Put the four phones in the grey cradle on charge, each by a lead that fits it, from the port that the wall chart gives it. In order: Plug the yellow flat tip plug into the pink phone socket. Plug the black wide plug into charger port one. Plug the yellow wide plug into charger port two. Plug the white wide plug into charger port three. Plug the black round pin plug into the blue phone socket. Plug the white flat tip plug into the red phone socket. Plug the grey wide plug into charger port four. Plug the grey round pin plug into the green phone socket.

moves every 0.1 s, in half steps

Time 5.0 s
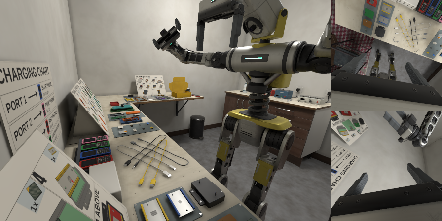C517 R497464422484487402567426499110e537483540 L535487367500600500446500584110e602444342

R436528521453524370500
R443546519453520370500
R448566516453520370500e494562489
R454578513453522370500e492560485
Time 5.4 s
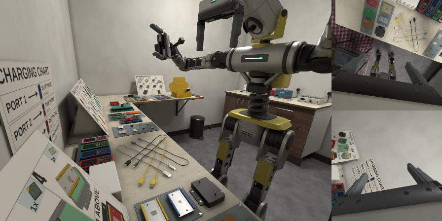C517 R484474425452487413476407527110e536497539 L535487367500600500446500584110e602445342

R461586511456524372500
R479592503462522378500
R501598493471518383500
R518604489482518391500
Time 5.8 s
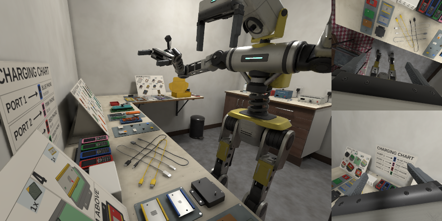C517 R480494426440517422421472554110e533509533 L535487367500600500446500584110e602444341

R516616503499522405500
R505628531517528421500e492520485
R499632555529532432500e497518489
R504626565533532439500e497508495
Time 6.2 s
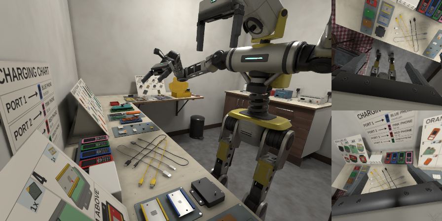C517 R482521431449559437431515571110e531514529 L535487367500600500446500584110e602444342

R512612570534530444500e500504500
R522598571534528450500e500506497
R531586570533524454500e501508496
R533570565530522460500e500508497
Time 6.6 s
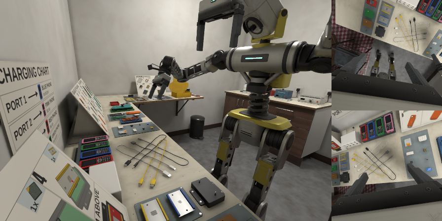C517 R486543446468588465454518587110e531515529 L535487367500600500446500584110e602444342

R535556560529520464500e498506496
R534546555526518467500e498506496
R532536548524516473500e498504496
R529528542521512476500e498504496
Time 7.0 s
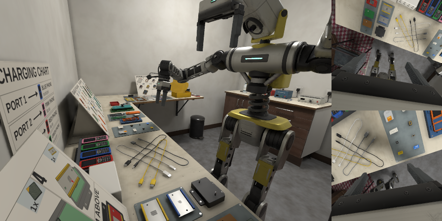C517 R493553458487598487471509595110e531516528 L535487367500600500446500584110e602445342

R526518534517510481500e500504497
R521514527513508485500
R514510520511506488500
R509506514507504493500
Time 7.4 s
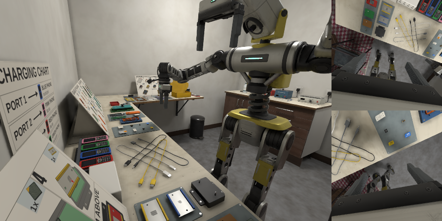C517 R498557465499600498477501597110e531517528 L535487367500600500446500584110e602444342

hold
R501500501503500500500
hold
R499500499500500500500
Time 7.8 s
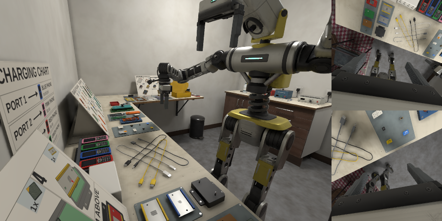C517 R498557465500600500478500598110e531517528 L535487367500600500446500584110e602444342

hold
B504500503
B515500513
B530501527
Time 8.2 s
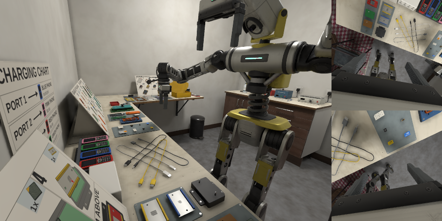C517 R496557463500600500477500597110e528517525 L535487365500600500444500583110e601444340

B543502539
B552502546
B556502549
R499500499 L501500499 B554502548
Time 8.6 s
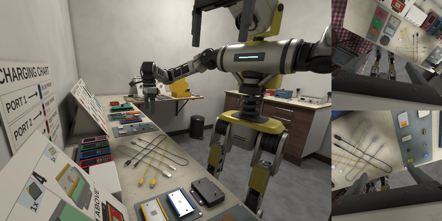C517 R477557433500600500464500593110e500517499 L528487341500600500434500575110e598444325

B546502542
B534501531
R504498504 L503496505 B519501517
L500496508
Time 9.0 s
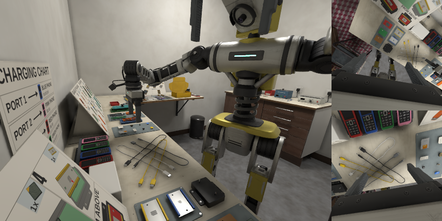C517 R465557409500600501455500589110e482517477 L525487322500600500427500568110e596445314

R503498505
hold
hold
hold
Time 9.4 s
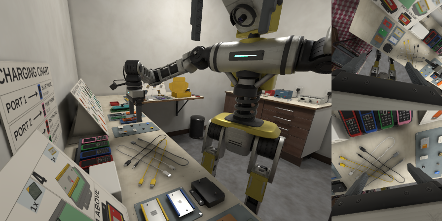C517 R466557410500600500455500589110e483517478 L526487323500600500427500568110e596444315

hold
hold
R505508483500492500460e495504488
R509520463500480500460e490512469
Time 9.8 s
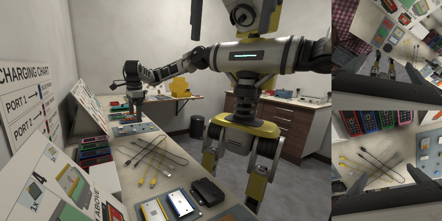C517 R466557409500600500455500589108e482517477 L526487323500600500427500568110e596444315

R516534437500466500460e488534444
R523544414500454500460
R527550401500448500471
R527552398500446500500
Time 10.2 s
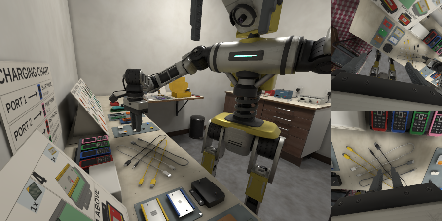C517 R471566391500600501428500569023e481526461 L526487323500600500427500568110e596445315

R530554398500444500500
R528554396499444501500
R528554396497446500500
R527552401499450499500
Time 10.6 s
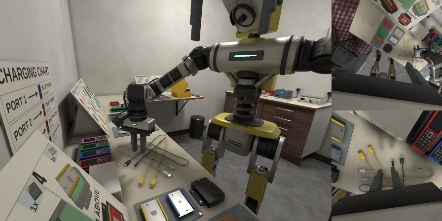C517 R477578369500600500406500534023e483533440 L526487323500600500427500568110e596444315

R522544418500468500500
R516534440499486501500
R509520465
hold
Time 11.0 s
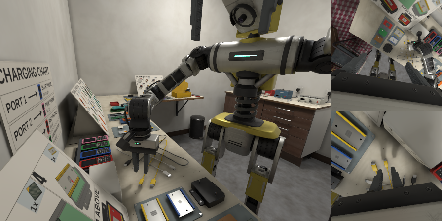C517 R481586355500600501402500519023e486534426 L526487323500600500427500568110e596444315

hold
R500500500
hold
hold
R500520500
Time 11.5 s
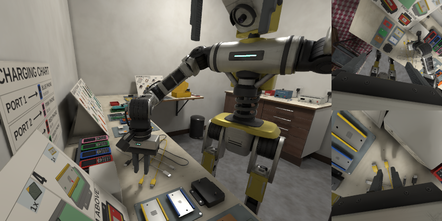C517 R481586355500600500402500519023e486534426 L526487323500600500427500568110e596445315

R500538500500498500500
R500544500500496500500
R500538500
R500524500500498500500
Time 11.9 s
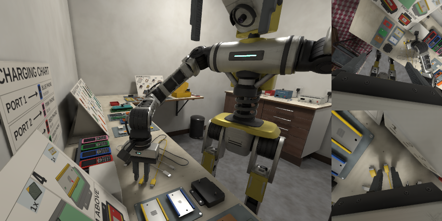C517 R481594355500600500402500517023e488537426 L526487323500600500427500568110e596445315

hold
hold
hold
R500500500500500500477
hold
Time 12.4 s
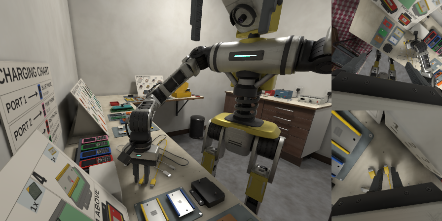C517 R481595355500600500401500517012e489537426 L526487323500600500427500568110e596445315

hold
hold
hold
hold
R500478500
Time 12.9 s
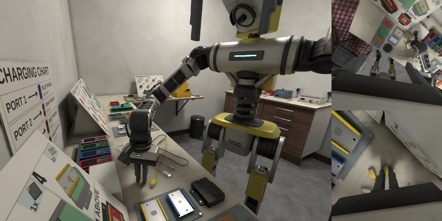C517 R481595355500600500401500517011e489537426 L526487323500600500427500568110e596445315

R496454504500502500500
R481438534500514500500
R465436566500526500500
R453450592500534500500
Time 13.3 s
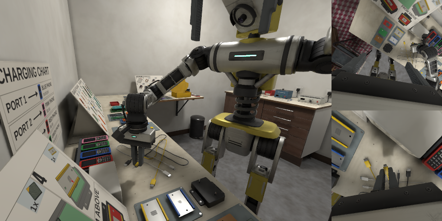C517 R476582364499600499404500530011e484534433 L526487323500600500427500568110e596445314

R445468607501540499500
R440482612501544499500e485474604
R438488614501544499500
R441496614500544500500
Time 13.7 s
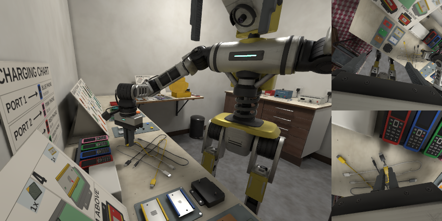C517 R463578388500600500419500559011e481529455 L526487323500600500427500568110e596445314

R441504614500544500500
R440514612500544500500
R440520612500544500500
R440524610500542500500
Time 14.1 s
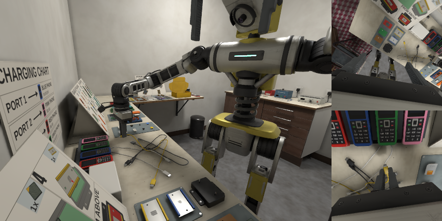C517 R450581413500600499443500582011e483520475 L526487323500600500427500568110e596445314

R439528598501538501500
R439532553501526501500
R445530507
R467520489
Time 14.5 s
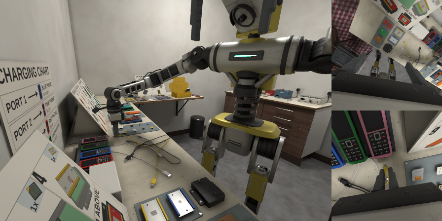C517 R437587422500600500457500590011e484519477 L525487323500600500427500568110e596445315

R487508494
R497500497
R499500499500500500500
hold
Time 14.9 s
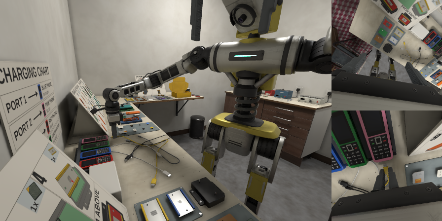C517 R436588422500600500457500590011e483521475 L526487323500600500427500568110e596445315

hold
hold
hold
R496500496
R491500495
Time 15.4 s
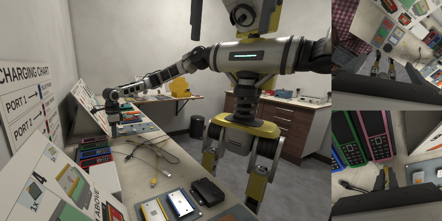C517 R436588421500600500457500590011e483521475 L526487323500600500427500568110e596445315

R487500494
R484498494
R484500494
R483500492
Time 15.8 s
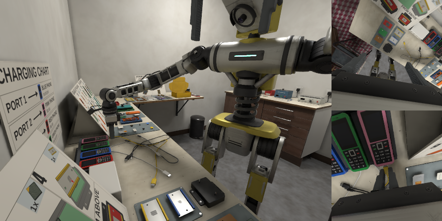C517 R434588420501600501456500590011e482522472 L526487323500600500427500568110e596445315

R481500491
R478500488
R480500490
R485498492
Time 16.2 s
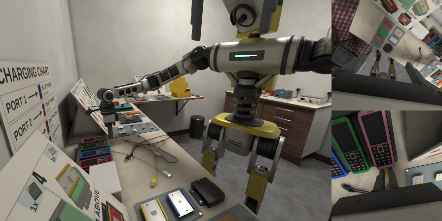C517 R432588420502600502456500590011e482523469 L526487323500600500427500568110e596445315

R493498496
R500498500
hold
R501498499
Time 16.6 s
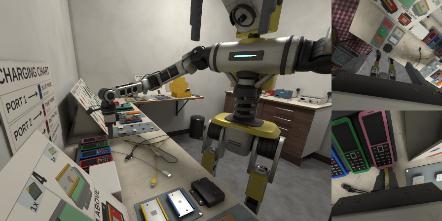C517 R433588420500600500456500590011e482522471 L525487323500600500427500568110e596445314

hold
R500500500
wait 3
R500500503
hold
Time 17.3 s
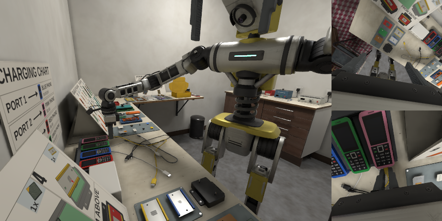C517 R433588420500600500457500590011e482522471 L526487323500600500427500568110e596445315

hold
hold
R500500500500500500512
hold
hold
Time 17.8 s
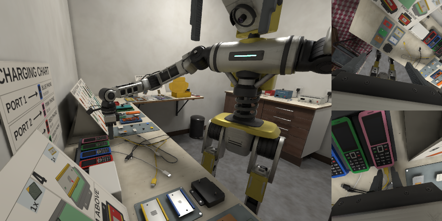C517 R433588420500600500456500590023e482522471 L526487323500600500427500568110e596445315

hold
R500490500
R500470500
R516456482500486500500
R544454448500462500500
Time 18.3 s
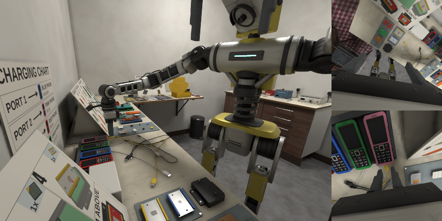C517 R434582418500600500453500588023e482520472 L525487323500600500427500568110e596445315

R565466424500440500500
R576484415501428499500
R576506415501422499500
R571526421499420499500
